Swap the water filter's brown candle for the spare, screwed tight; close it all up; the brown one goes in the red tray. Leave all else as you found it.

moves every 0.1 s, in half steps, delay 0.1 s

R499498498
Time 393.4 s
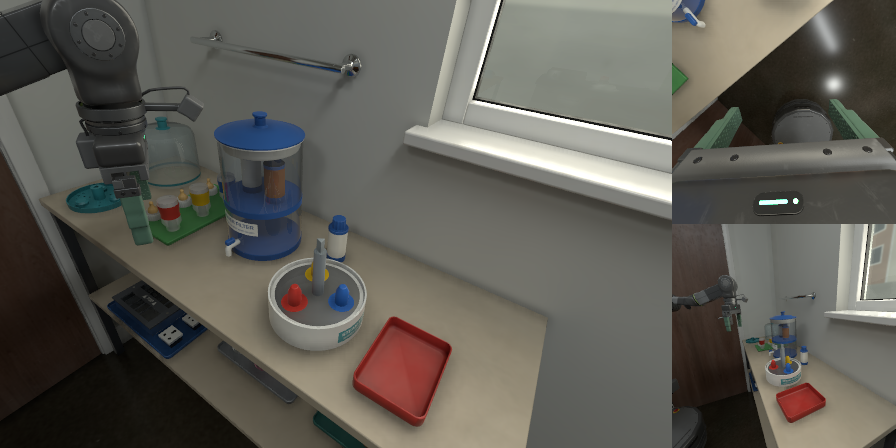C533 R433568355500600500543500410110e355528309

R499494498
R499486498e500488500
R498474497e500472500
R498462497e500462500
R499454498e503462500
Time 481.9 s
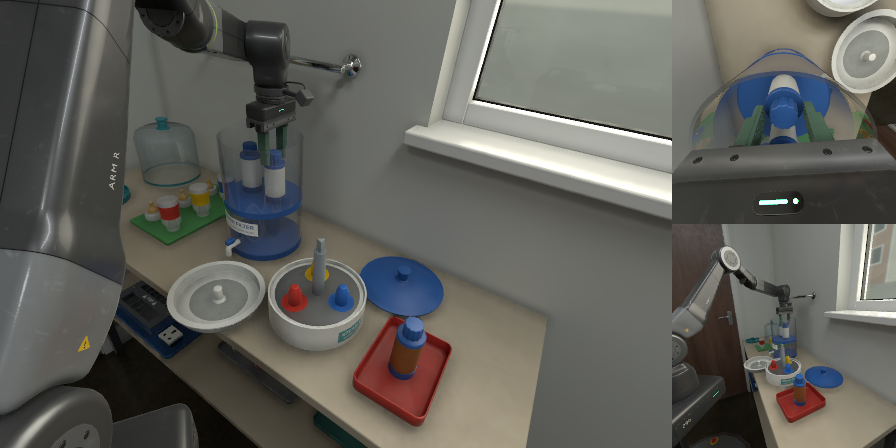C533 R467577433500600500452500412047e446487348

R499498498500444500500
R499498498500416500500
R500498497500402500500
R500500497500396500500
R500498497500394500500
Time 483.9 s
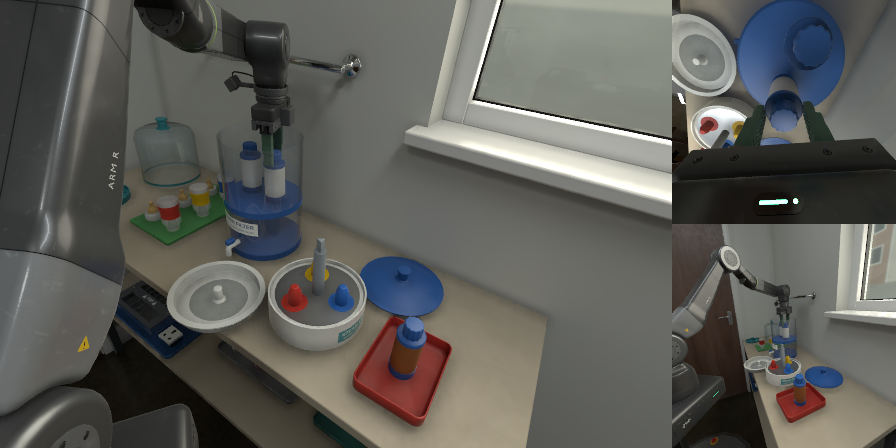C533 R467577433500600500510500599047e446487348

R499498498500472500500
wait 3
R500498497500500500460
R500498497500500500460
R500498497500500500460
hold
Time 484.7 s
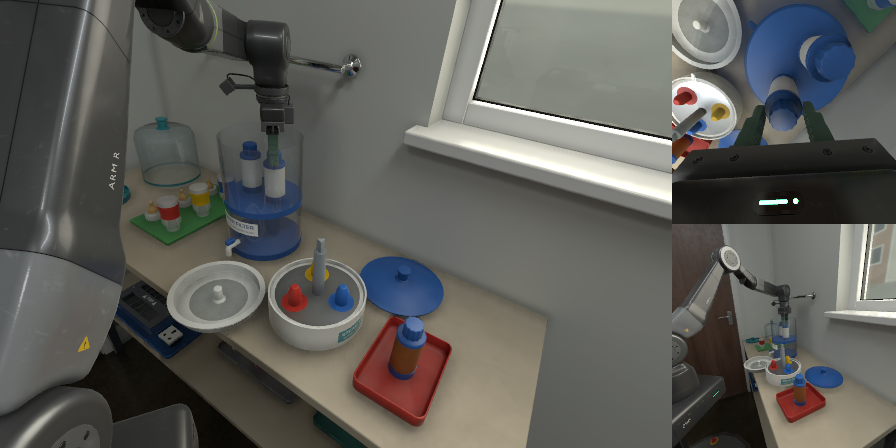C533 R467577433500600500483500599047e446487348

hold
R500500500502500499469
hold
hold
R500500500501520502500
R500500497501556502500
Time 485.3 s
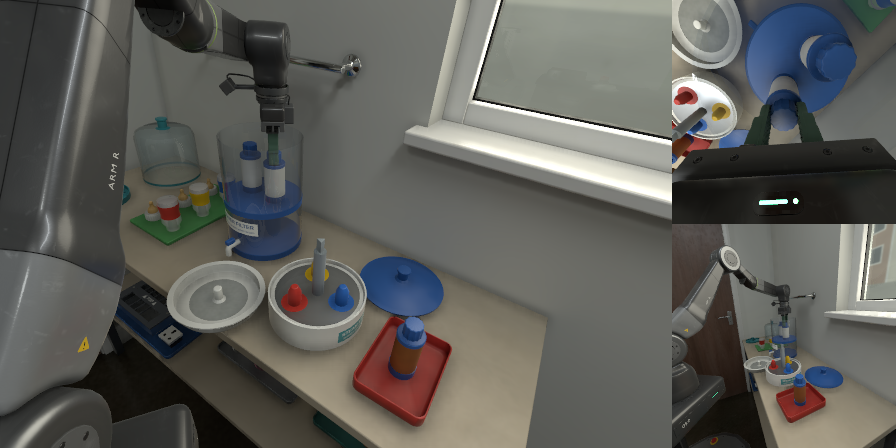C533 R467577433500600500485500599031e446487348

R500500497502584499500
R502500499502600499500
R502500499502606499500
R502500499502606499500
R502500499502606499500
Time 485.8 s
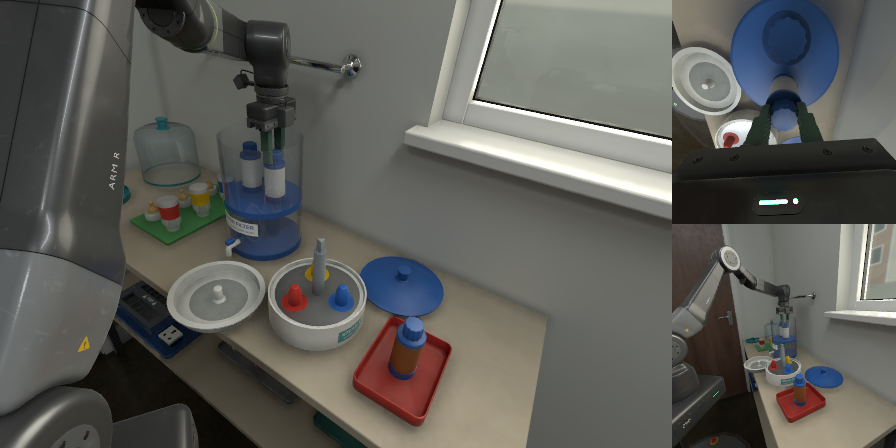C533 R467577433500600500564500577031e446487348

R502500499502606499500
R500500497502606499500
R500500497502606499500
R500500497502606499500
R500500497502606499500
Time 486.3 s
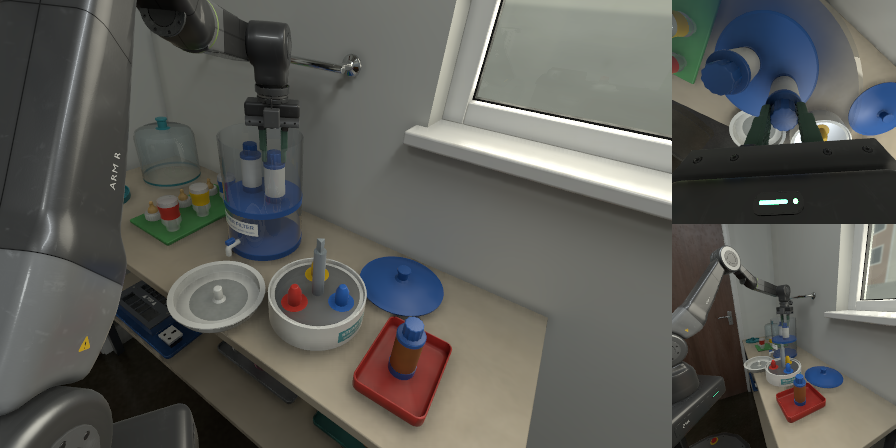C533 R467577433500600500599500488031e446487348

R500500497500606500500
R500500497500606500500
R500500497500606500500
R500500497500608500500
R500500497500608500500
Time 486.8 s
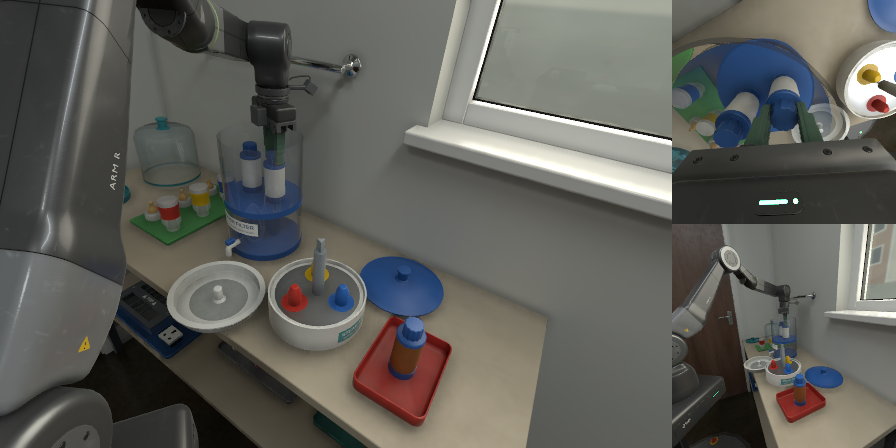C533 R467577433500600500544500410031e446487348

R500500497500606500500
R500500497500598500500
R500500497500586500500
R500500497500562500500
R500500497500530500500
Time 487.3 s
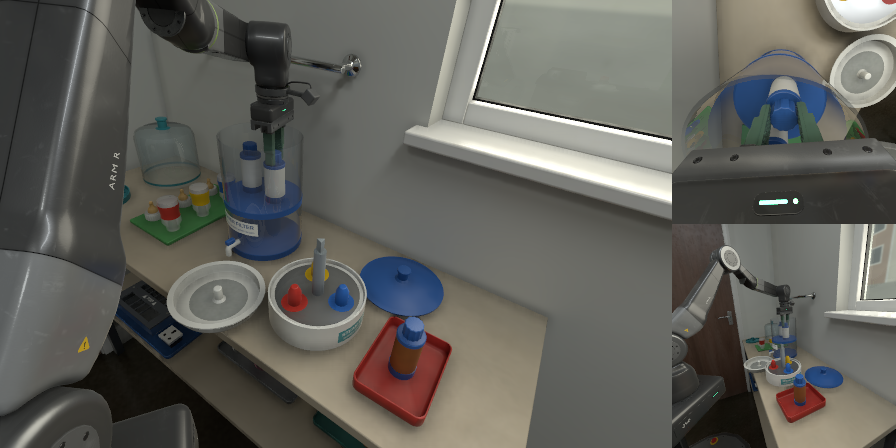C533 R467577433500600500458500409031e446487348

hold
hold
R500500497500498500516
hold
R500500497500500500500
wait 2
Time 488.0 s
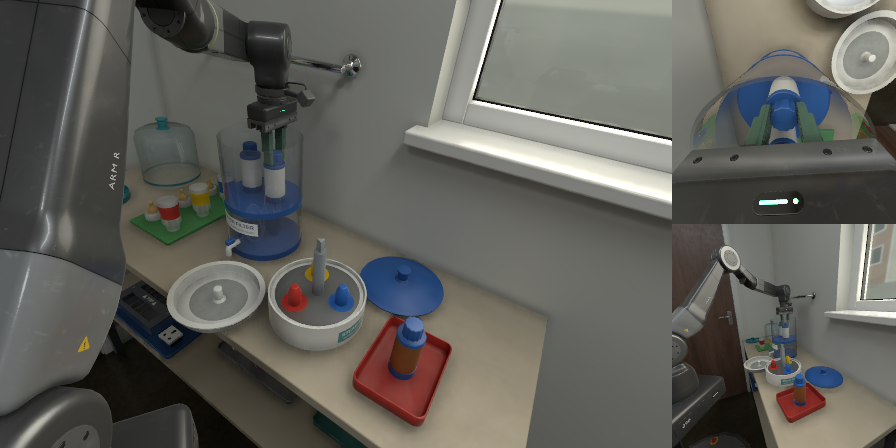C533 R468577433500600500451500413046e446487348

hold
R499498498500494500500
R499498498500462500500
R499498498500428500500
R499498498500408500500
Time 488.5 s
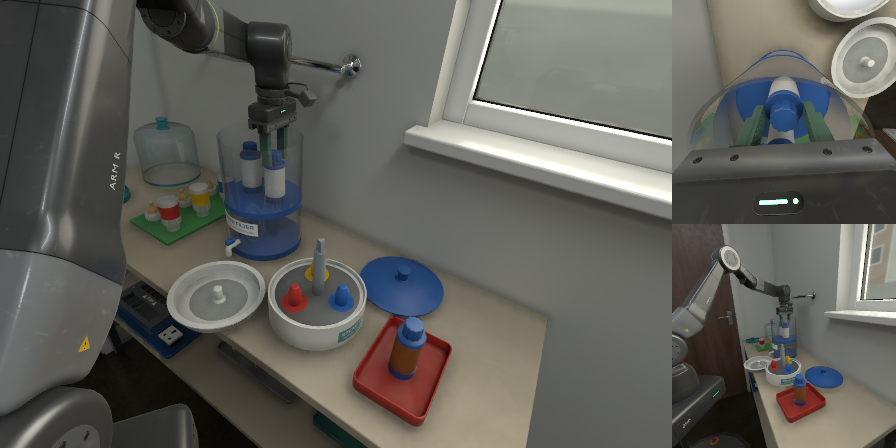C533 R467577433500600500469500405047e446487348

R499498498500398500500
R500498497500394500500
R500498497500394500500
R500498497500394500500
R499498498500394500500
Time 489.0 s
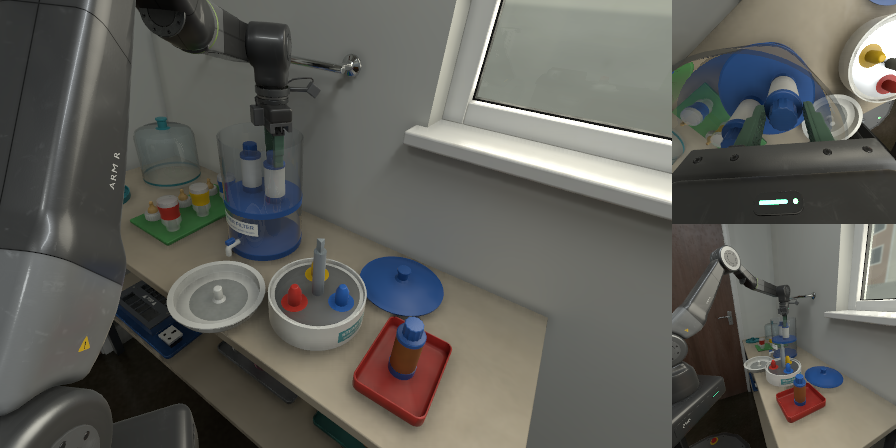C533 R467577433500600500552500415047e446487348

R499498498500394500500
R499498498500394500500
R500498497500394500500
R500498497500394500500
R500498497500394500500
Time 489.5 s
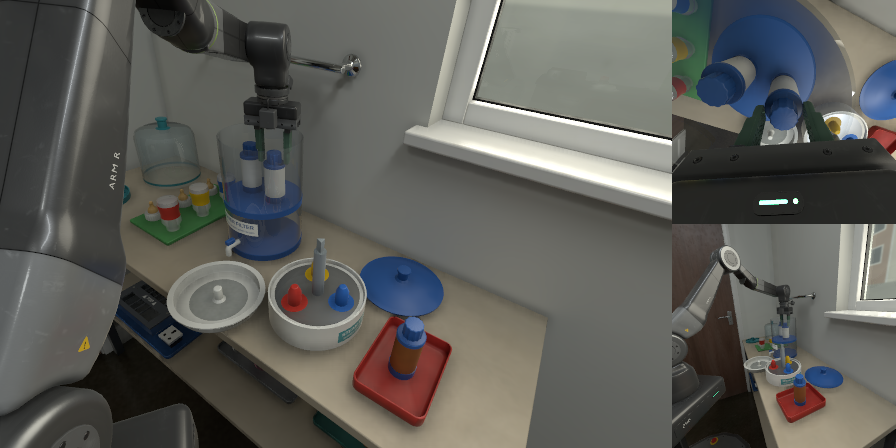C533 R467577433500600500600500508047e446487348

R499498498500394500500
R499500498500394500500
R499500498500394500500
R500498497502394499500
R500498497502396499500
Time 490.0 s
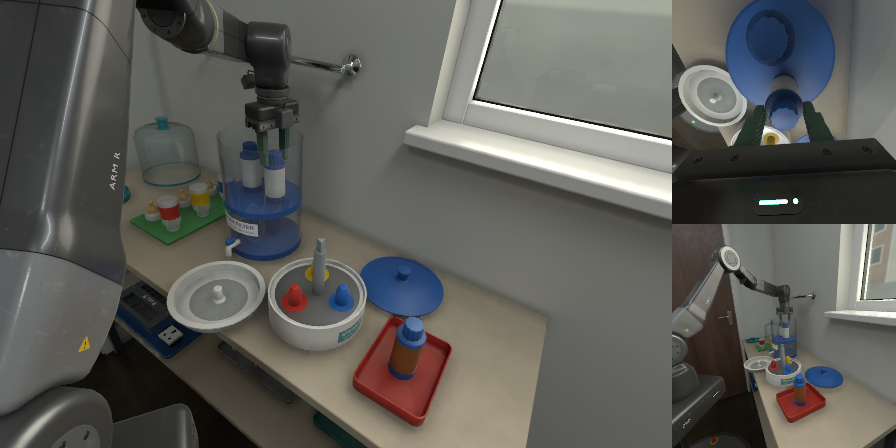C533 R467577433500600500547500588047e446487348

R500498497500406500500
R499498498500424500500
R499498498500456500500
R500498497500484500500
hold
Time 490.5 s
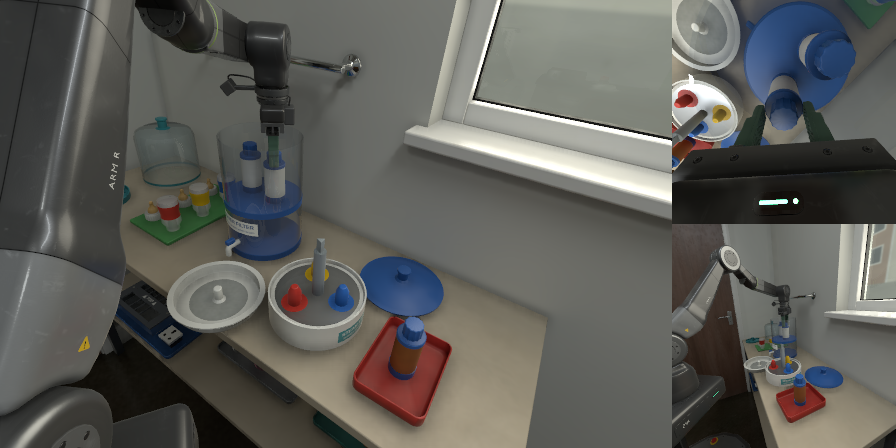C533 R467577433500600500483500599047e446487348

hold
R499498498500500500460
R499498498500500500460
R499498498500502500460
hold
R500498497500500500460
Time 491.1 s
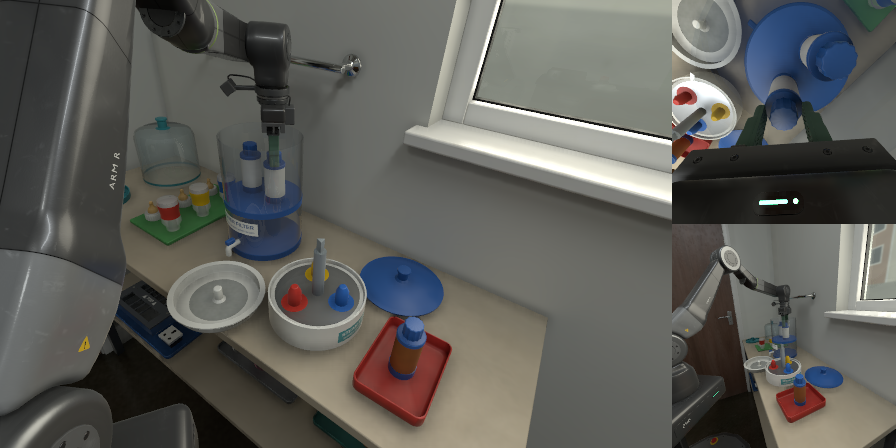C533 R467577433500600500483500599031e446487348

R500498497500500500490
R500498497500506500490
R500500497500536500490
R499500498500570500500
R499500498500592500500
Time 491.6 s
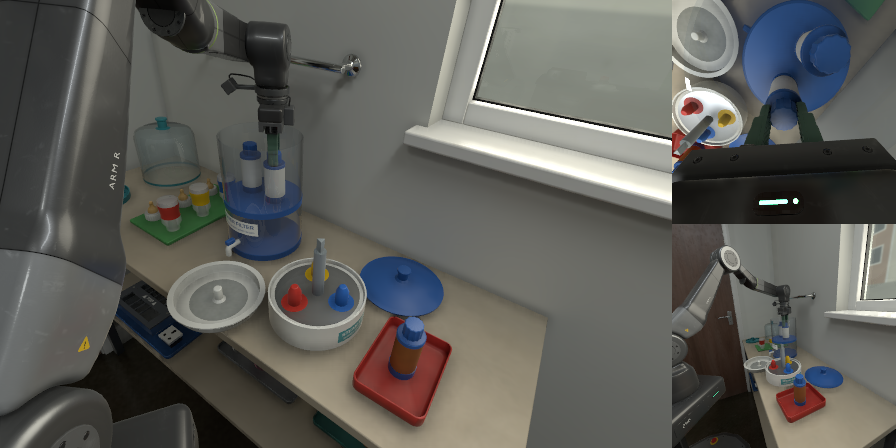C533 R467577433500600500510500599031e446487348

R499500498500602500500
R500500497500606500500
R500500497500606500500
R500500497500606500500
R500500497500606500500
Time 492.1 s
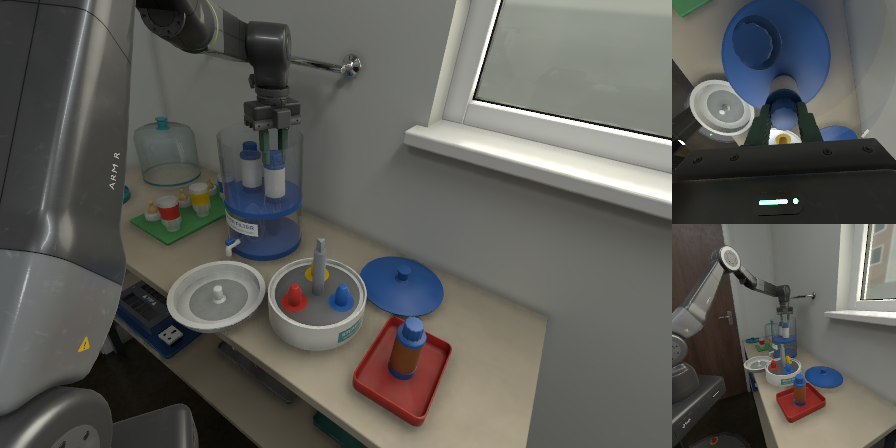C533 R467577433500600500588500547031e446487348

R499500498500606500500
R499500498500606500500
R499500498500606500500
R499500498500606500500
R499500498500606500500
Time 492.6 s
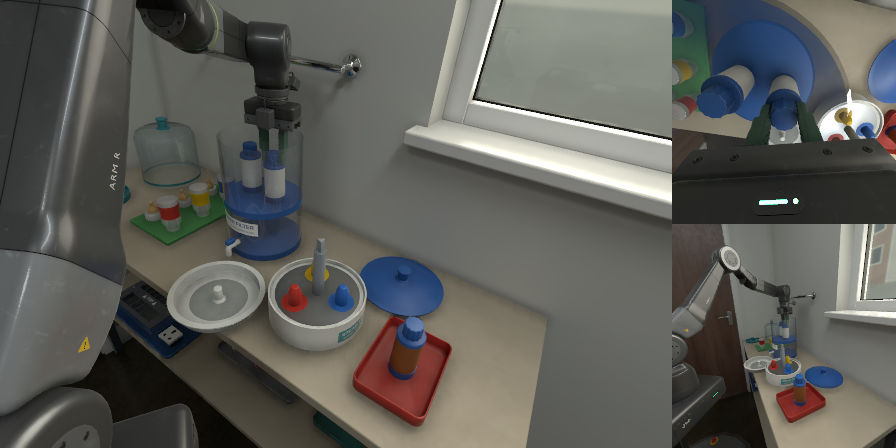C533 R467577433500600500587500451031e446487348

R499500498500606500500
R499500498500606500500
R499500498500602500500
R499502498500592500500
R499502498500578500500
